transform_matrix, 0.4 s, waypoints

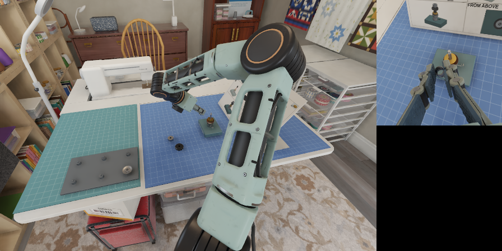R 474 -350 136, 7 -70 -71, -99 -11 1, 16. Base. Camera -13 84 616, 60 -45 -66, -60 -80 0
matrix: 0.083 -0.994 0.074 0.474 -0.708 -0.111 -0.697 -0.350 0.701 0.006 -0.713 0.136; gripper: 0.016
base: 0.000 0.000 0.000

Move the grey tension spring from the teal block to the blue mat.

matrix: 0.082 -0.994 0.074 0.507 -0.710 -0.110 -0.696 -0.275 0.700 0.004 -0.714 0.084; gripper: 0.009
